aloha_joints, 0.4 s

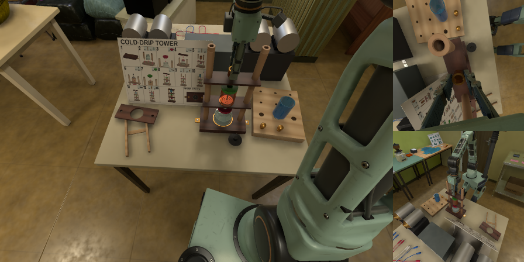R joints -19 17 6 95 -2 68 -80, 465 188 309, 0 0 -100, -96 -27 0, 33. Torso joints 315. Base. Camera -16 157 695, 49 16 -86, 32 -95 0
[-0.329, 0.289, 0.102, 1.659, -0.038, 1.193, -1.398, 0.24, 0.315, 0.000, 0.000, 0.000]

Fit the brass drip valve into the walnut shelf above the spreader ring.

[-0.329, 0.298, 0.103, 1.682, -0.040, 1.161, -1.396, 0.17, 0.315, 0.000, 0.000, 0.000]
